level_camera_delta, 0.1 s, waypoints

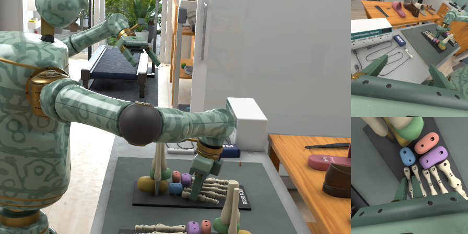R 87 594 1286, -20 98 5, 31 1 95, 14. L -88 357 1879, 58 57 -59, -66 -9 -74, 110. Base. Camera 635, 2 28 96, 100 -6 0

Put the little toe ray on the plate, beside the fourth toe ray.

R502474500501502500501 L500500500 B500500500
